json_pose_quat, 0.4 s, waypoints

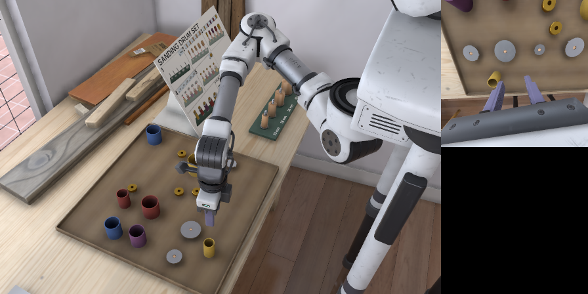R 493 167 100, 0 -1 -100, 22 -98 1, 42. Base. Camera 195 713 952, 32 -63 -70, -89 -46 1
{"arm": {"position": [0.493, 0.167, 0.100], "rotation": [0.004, 0.994, 0.111, -0.001], "gripper": 0.042}, "base": [0.000, 0.000, 0.000]}

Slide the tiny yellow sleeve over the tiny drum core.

{"arm": {"position": [0.475, 0.222, 0.081], "rotation": [0.000, 0.994, 0.113, 0.001]}}
